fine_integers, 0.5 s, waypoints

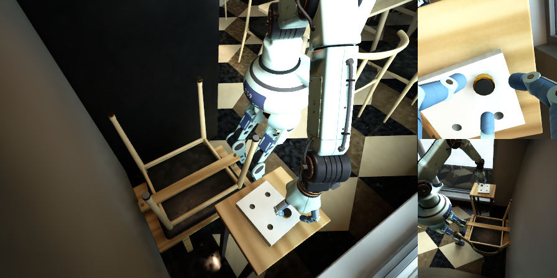R 291 474 74, 0 1 -100, 70 71 0, 55, tips 0 -35 147, 31 18 147, -30 18 147. Base. Camera 619 564 740, -29 -53 -79, -86 51 -2
29082,47437,7362,-11868,-29076,-88,5469,0,-3521,14653,3081,1794,14672,-3041,1769,14675,0,0,0

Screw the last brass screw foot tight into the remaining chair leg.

29654,46704,4836,-11741,-29127,-88,3576,0,-2529,14650,2201,1332,14672,-2162,1305,14674,-13,14,0
